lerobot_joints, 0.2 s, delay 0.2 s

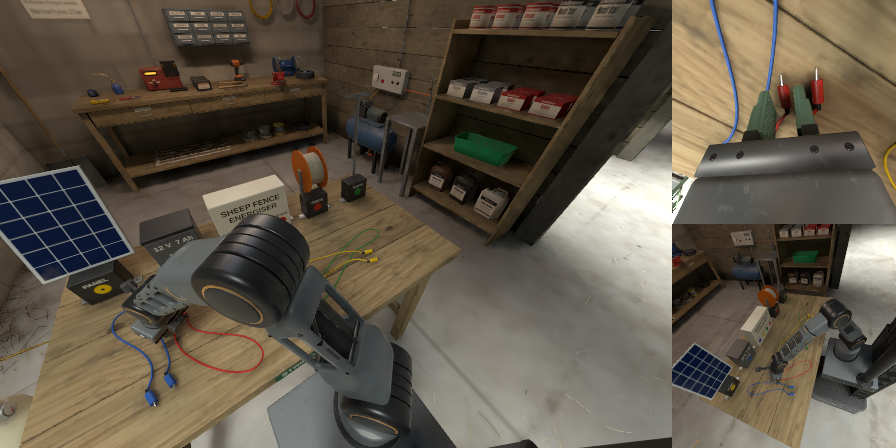R joints -41 26 106 -2 24 4, 458 342 31, 33 27 -91, 63 -78 0, 25. Torso joints 386. Base. Camera 10 121 601, 63 -41 -66, -55 -84 0
{"j1.pos": -40.9, "j2.pos": 25.7, "j3.pos": 105.5, "j4.pos": -2.0, "j5.pos": 23.7, "j6.pos": 3.8, "grip.pos": 26, "t1.pos": 385.9, "forward.pos": 0.0, "left.pos": 0.0, "turn_left.pos": 0.0}

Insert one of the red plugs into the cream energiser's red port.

{"j1.pos": -40.9, "j2.pos": 27.6, "j3.pos": 106.0, "j4.pos": -2.7, "j5.pos": 21.2, "j6.pos": 4.7, "grip.pos": 26, "t1.pos": 385.8, "forward.pos": 0.1, "left.pos": 0.0, "turn_left.pos": 0.0}
